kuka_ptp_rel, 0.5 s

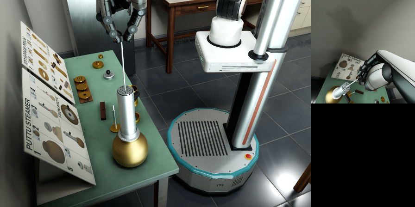R joints -60 28 56 -63 89 37, 516 552 1303, 8 0 -100, 100 0 8, 2, tips 21 52 177, 33 76 178, 9 75 178, -14 60 80, -31 59 72. Torso joints 591. Base. Camera 457 1158 1598, -4 -75 -66, -100 4 1

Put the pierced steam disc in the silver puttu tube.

PTP_REL {A1 0.04, A2 -0.18, A3 1.14, A4 0.25, A5 -1.01, A6 0.96}
GRIP(0.0)
SET_thumb({thumb_x -1.0, thumb_y 0.2, thumb_z -0.9})
SET_middle({middle_x 0.1, middle_y 1.1, middle_z 0.7})
SET_ring({ring_x 0.2, ring_y 0.7, ring_z -0.9})
